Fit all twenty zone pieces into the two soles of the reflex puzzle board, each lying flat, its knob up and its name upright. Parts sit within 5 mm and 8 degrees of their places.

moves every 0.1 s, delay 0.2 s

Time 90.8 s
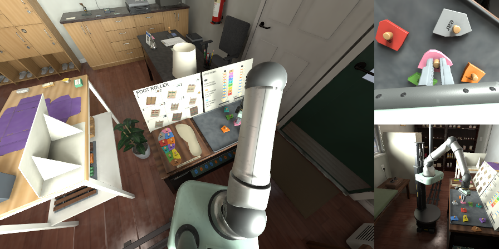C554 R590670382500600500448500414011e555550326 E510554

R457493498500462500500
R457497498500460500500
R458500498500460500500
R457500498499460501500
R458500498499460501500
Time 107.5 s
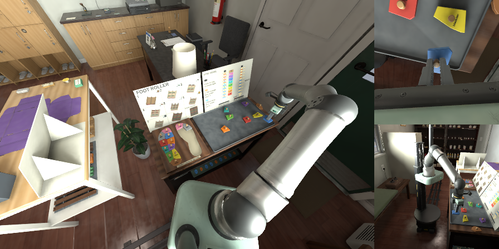C554 R638663384500600500573500569011e604566312 E510554

R440499492499521501500
R439500493500521501500
R439500493500521500500
R439500493499522500500
R440500493499522501500
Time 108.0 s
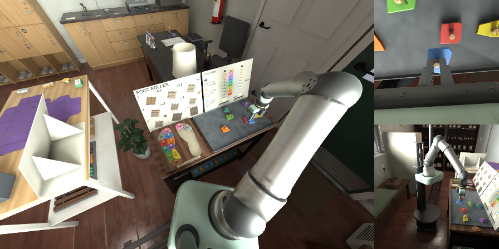C554 R604661380500600501593500537011e587549311 E510554

R440500493500521501500
R439500492500521500500
R439499492500521500500
R440500493500521500500
R440500493500522500500
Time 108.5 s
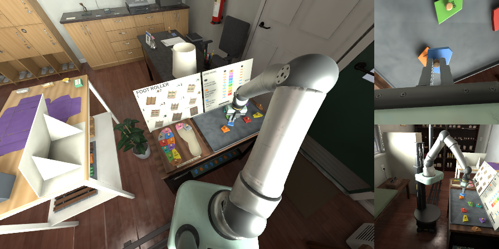C554 R571662376500600500600500496011e566540312 E510554

R439500493500522501500
R439500493499521501500
R440500493499521500500
R439500493500521500500
R440500493501521500500
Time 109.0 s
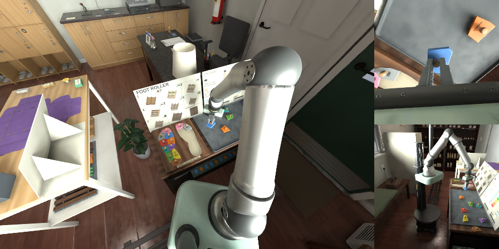C554 R537662373500600500590500456011e546536312 E510554

R440500493500521500500e468502496
R441500492500518501500
R447502493500512501500
R457504495500507500500
R473507497500504500500
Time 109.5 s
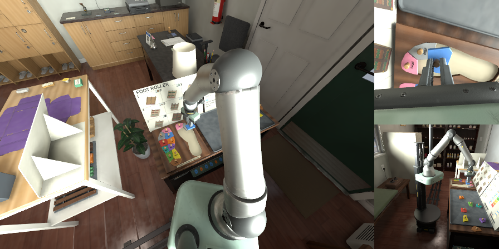C554 R504661369500600500568500427011e527536311 E510554

R486507498
R494504499
hold
hold
hold
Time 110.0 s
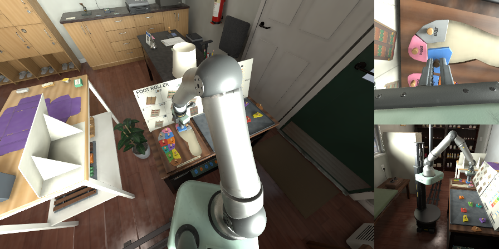C554 R493664368500600500564500423011e519539311 E510554

hold
hold
R501500501
hold
R501501500
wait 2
R500505499500499500500
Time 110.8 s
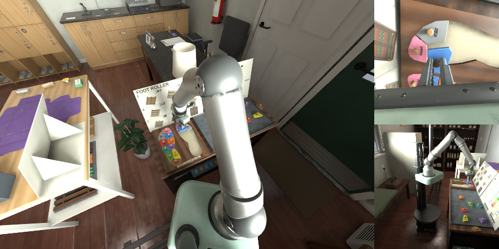C554 R494664368500600500564500423011e519539311 E510554

R500510499500498500500
R499513500
R500513500500499500500
R500511499
R500509500
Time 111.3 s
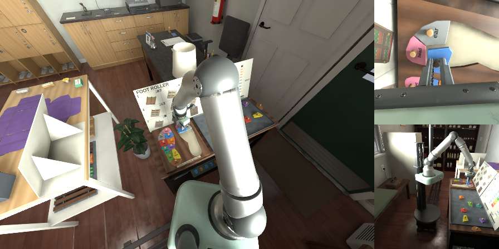C554 R493669368500600500566500425011e518541313 E510554

R498508502
R497507503
R498504502
hold
hold
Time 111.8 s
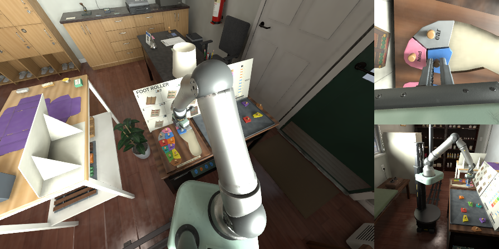C554 R493674368500600500566500425011e516544316 E510554

R500500500500500500514
hold
hold
hold
R500498500
R500492500
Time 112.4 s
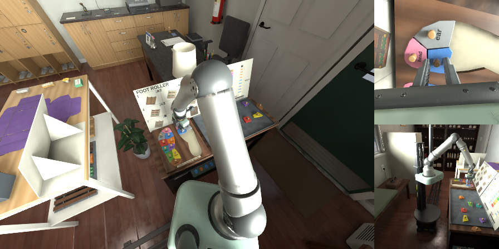C554 R493674368500600500566500425025e516545317 E510554

R502485501
R513478505
R527476511500499499500
R542483517502496498500
R552493521503494497500
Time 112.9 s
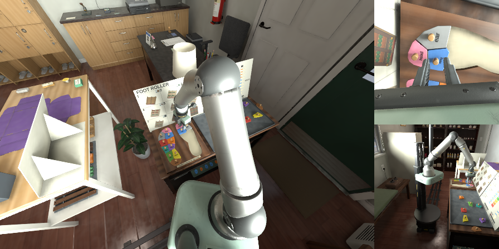C554 R497666370500600500566500425025e519541314 E510554

R556498522503493496500
R557499522504492496500
R557500522504492496500
R557501522504493496500
R556501523505493496500
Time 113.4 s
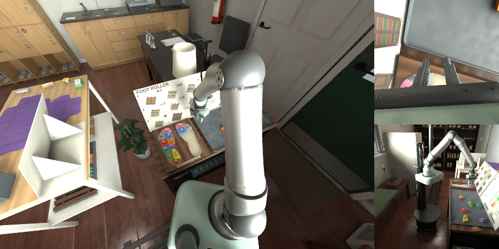C554 R526663381506600507575500434025e531539315 E510554

R556500522505492496500
R557499522505492496500
R556500522505492497500
R556500523506492497500
R557500523506493497500
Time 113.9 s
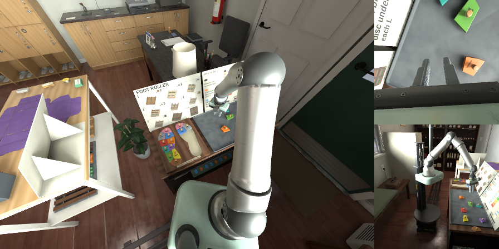C554 R558663393511598516584500446025e545541319 E510554

R556500522505493497500
R556499522505492497500
R557500522506492497500
R557500522506492498500e544518500
R556500523506492498500e545521499
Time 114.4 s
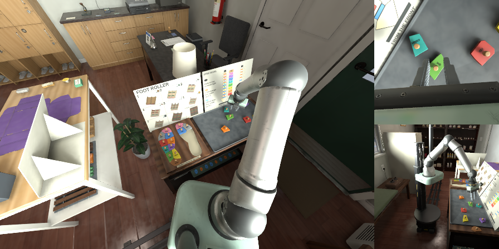C554 R589663406513595528591499459025e563548322 E510554

R557499522506493498500
R555499522506493498500
R556500523506492499500
R556501523506492499500
R555503522506494499500
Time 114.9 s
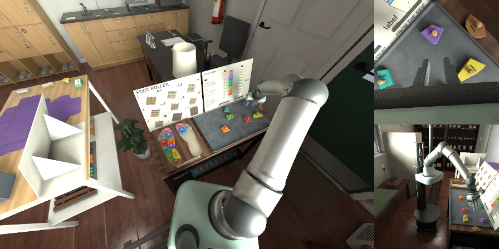C554 R620663418511591539596500473025e587560322 E510554

R549507520505496499500
R541512517503497499500
R525515511
R510515505
R502509502
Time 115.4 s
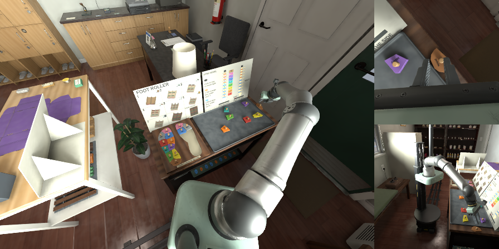C554 R647667428508588547598500482025e603585323 E510554

hold
hold
hold
hold
R500507500
R500514500
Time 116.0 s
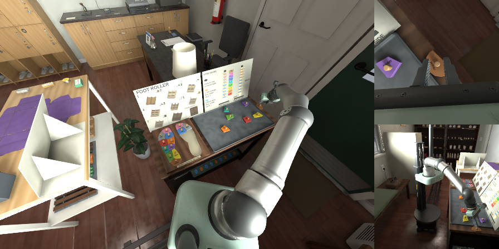C554 R649670429509588547598500482025e604591325 E510554

R499515500
R499512500
R500509500
R500506500500500500475
hold
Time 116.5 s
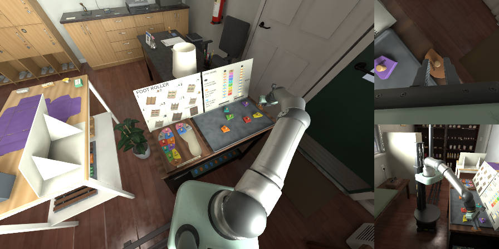C554 R648676429509588547598500482025e604594325 E510554

R500501500
hold
R500500500
R500493500
R499484499
R496471496500499500500
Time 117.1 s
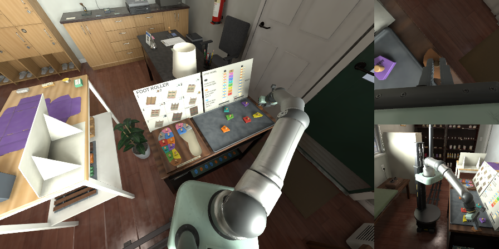C554 R648677429509588547598500482011e604595326 E510554

R489463492500497500500
R474468481500492500500
R460480470500487501500
R454491465500483501500
R451498464499479500500
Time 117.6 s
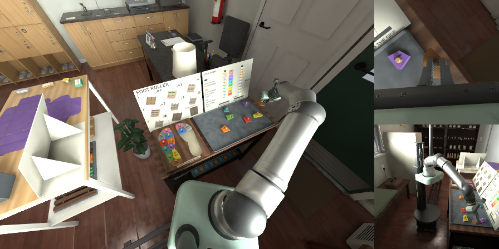C554 R642663424506588548599499488011e604578320 E510554

R450500464499478500500
R451500463500478501500
R451500463500478501500e512487471
R451500463499478501500
R450500464499477501500
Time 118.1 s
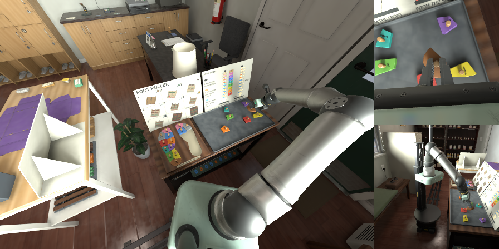C554 R616660405489588547597499525011e607560303 E510554

R450501464500477501500
R451501463500478500500
R451500463500478500500
R451500464500478501500
R451500464499478501500
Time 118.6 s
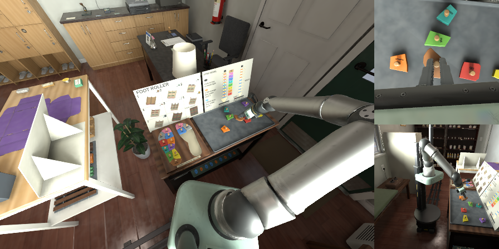C554 R588660384471588538578499563011e610554290 E510554

R451500463499478500500
R451500463500478500500
R452500464500478501500
R452500464500478501500
R451500464500478501500
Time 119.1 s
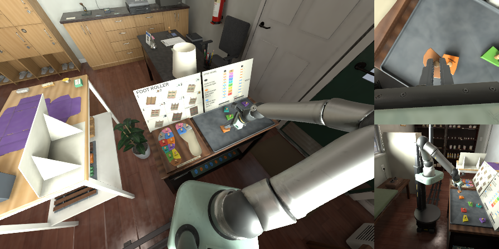C554 R561660364458588522546499589011e609550286 E510554

R451500463499479500500
R451500463499479500500
R452500464500481500500
R457502467500487500500
R463504472500492501500
